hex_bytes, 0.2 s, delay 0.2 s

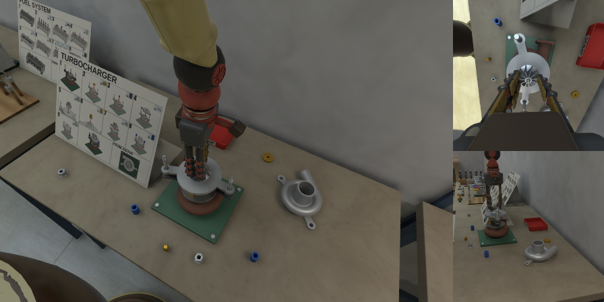R -25 482 340, 0 100 1, 30 -1 95, 40. Base. Camera 672, 7 78 63, 100 -9 0

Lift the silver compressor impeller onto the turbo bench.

7FF7FF6BD800800800C32800800800
